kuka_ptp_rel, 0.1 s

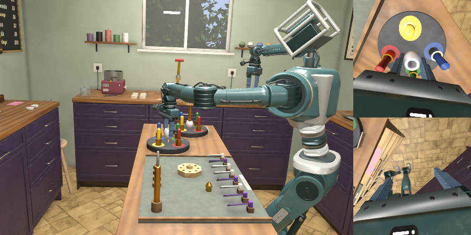R joints -22 128 34 113 -55 83 -141, 383 -291 1139, 0 0 -100, 0 -100 0, 110. L joints 86 44 -90 75 88 -87 98, 553 291 955, 0 0 -100, 92 -40 -1, 41. Torso joints 419. Base. Camera -249 1377 1368, 56 -80 -24, -81 -58 4

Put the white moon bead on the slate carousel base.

L: PTP_REL {A1 -0.64, A2 -0.01, A3 -0.06, A4 -0.03, A5 -0.30, A6 0.60, A7 0.01}
L: GRIP(31.6)
